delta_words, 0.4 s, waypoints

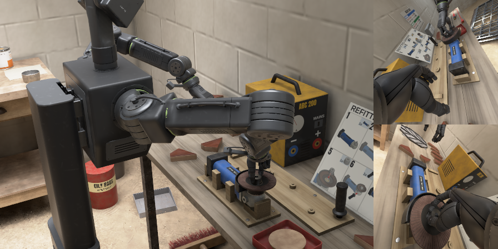R 164 737 1227, 0 100 -1, 23 1 97, 11, tips 16 28 103, 24 46 102, -2 56 104, -8 33 51, -17 33 47. L 24 676 1550, 0 100 0, -84 0 55, 62, tips 13 -2 104, 17 -76 105, 3 -77 105, -10 -77 102, -23 -76 91. Base. Camera 856, -2 41 91, 100 5 0

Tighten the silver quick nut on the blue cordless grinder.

R right 2 cw 19 close 11t500534481i494493497m506478488r500500497l500501497 L right 0 tipaway 0 open 1t500500500i500500500r500500500l500498499 B500500500
